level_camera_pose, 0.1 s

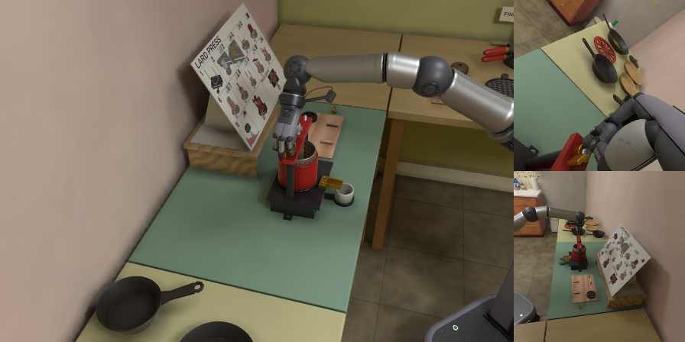R 43 734 923, 0 100 0, -39 0 -92, 0, tips 18 37 68, 16 32 101, 5 37 62, -8 34 56. Base. Camera 943, -3 65 76, 100 5 0
R511684481500600500461500408000t500500500i500500500m500500500r500500500 B500500500

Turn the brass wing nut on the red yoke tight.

R510684482500600500461500408000i499501501
